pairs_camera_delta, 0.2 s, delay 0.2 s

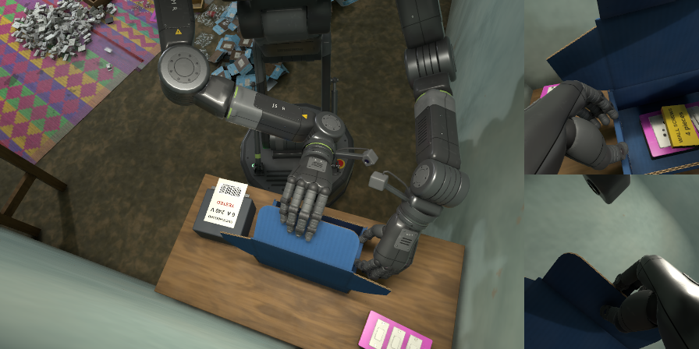R 78 101 629, -28 96 -2, -10 -5 -99, 0, tips 15 39 124, 21 53 126, 4 53 124, -13 50 122, -28 51 110. L 212 161 745, -29 28 92, 21 -91 35, 33, tips 16 -23 125, 21 -71 125, 4 -71 125, -12 -71 122, -28 -73 109. Base. Camera 865, -13 -41 -90

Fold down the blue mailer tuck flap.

R: position x=+12 y=-4 z=+39 rotation rx=-13.8 ry=-4.0 rz=+3.3 thumb thumb_x=+1 thumb_y=+14 thumb_z=-5 index index_x=-1 index_y=-10 index_z=-3 middle middle_x=+0 middle_y=-1 middle_z=+0 ring ring_x=+1 ring_y=-3 ring_z=-1 little little_x=+2 little_y=-3 little_z=-1 | L: position x=+0 y=+1 z=+4 rotation rx=-0.1 ry=+0.1 rz=+0.0 grip=-1 thumb thumb_x=-3 thumb_y=-2 thumb_z=-1 index index_x=+0 index_y=+0 index_z=+0 middle middle_x=+0 middle_y=+0 middle_z=+0 ring ring_x=+0 ring_y=+0 ring_z=+0 little little_x=+0 little_y=+0 little_z=+0 | base forward=+0 left=+0 turn_left=+0.0
